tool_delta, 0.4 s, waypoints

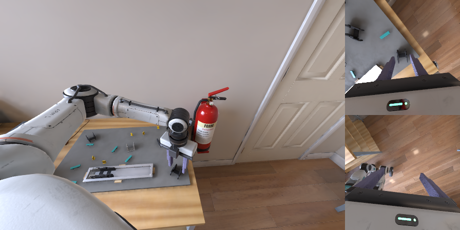R 463 265 -53, 0 100 0, 85 0 -52, 128. L 22 499 290, 0 100 0, 88 -1 -48, 54. Base. Head 31 37. Camera 559, 0 60 80, 100 0 0

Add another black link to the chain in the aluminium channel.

L498498528501501501500 B500500500
